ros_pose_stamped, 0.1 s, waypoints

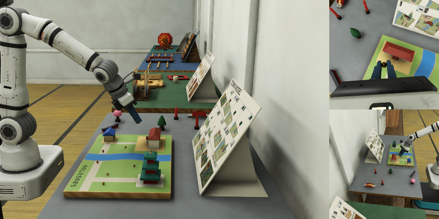R 528 11 112, 45 23 -86, 45 -89 0, 15. Base. Camera 673 -1194 495, -3 96 -28, 100 3 0
pose: {position: {x: 0.5282, y: 0.0106, z: 0.1117}, orientation: {x: -0.938, y: -0.224, z: -0.257, w: 0.060}}
gripper: {position: 0.0147}
base: {forward: 0.0000, left: 0.0000, turn_left: 0.000}

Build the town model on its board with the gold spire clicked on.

pose: {position: {x: 0.5470, y: -0.0715, z: 0.1259}, orientation: {x: -0.950, y: -0.169, z: -0.258, w: 0.043}}
gripper: {position: 0.0000}
base: {forward: -0.0005, left: 0.0000, turn_left: 0.000}
